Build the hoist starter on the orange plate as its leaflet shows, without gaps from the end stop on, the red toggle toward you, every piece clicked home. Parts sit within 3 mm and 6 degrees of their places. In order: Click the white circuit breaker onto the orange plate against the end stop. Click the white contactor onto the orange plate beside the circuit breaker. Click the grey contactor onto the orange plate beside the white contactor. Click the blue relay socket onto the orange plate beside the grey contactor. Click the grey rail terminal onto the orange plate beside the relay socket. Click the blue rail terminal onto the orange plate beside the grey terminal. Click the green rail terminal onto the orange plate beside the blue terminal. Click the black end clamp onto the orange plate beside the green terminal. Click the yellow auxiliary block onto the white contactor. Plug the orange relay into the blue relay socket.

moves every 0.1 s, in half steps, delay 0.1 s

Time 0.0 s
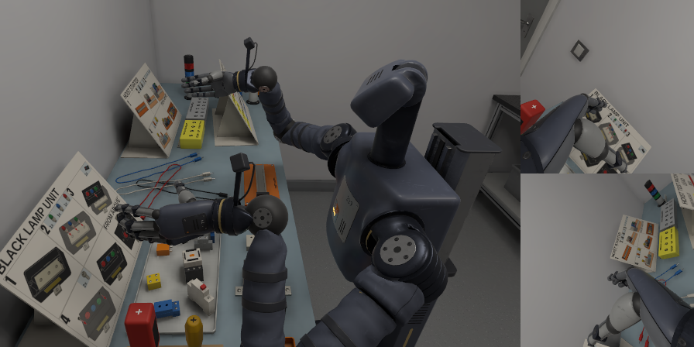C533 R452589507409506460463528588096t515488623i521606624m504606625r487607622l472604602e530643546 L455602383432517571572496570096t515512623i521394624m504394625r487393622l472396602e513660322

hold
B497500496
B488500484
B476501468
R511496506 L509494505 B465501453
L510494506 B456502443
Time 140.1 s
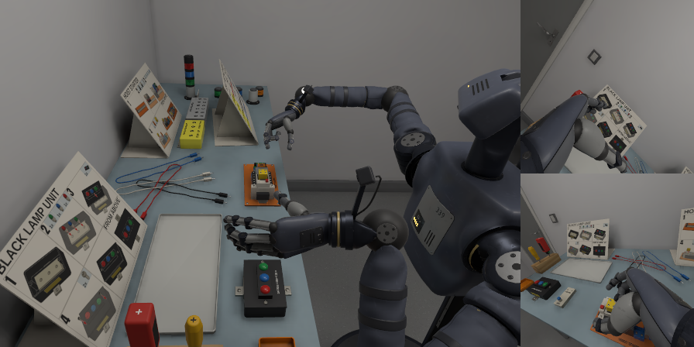C533 R522641514505568427401493487039t515510625i516583626m506544574r490540566l479539559e623609549 L503602377433517573573496568096t515512623i521394624m504394625r487393622l472396602e560660316

hold
hold
R500500500
hold
hold
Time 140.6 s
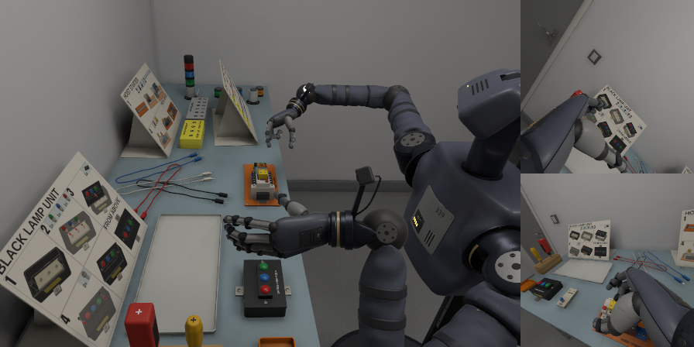C533 R523640513505568427401493487039t515510625i516583626m506544575r490540566l479539559e623609549 L503602378433517573573496568096t515512623i521394624m504394625r487393622l472396602e560660316

hold
hold
hold
hold
hold
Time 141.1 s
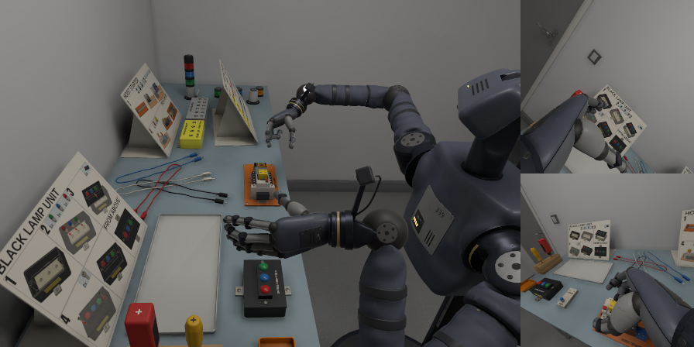C533 R523640513505568427401493487039t515510625i516583626m506544575r490540566l479539559e623609549 L503602377433517573573496568096t515512623i521394624m504394625r487393622l472396602e560660316

done
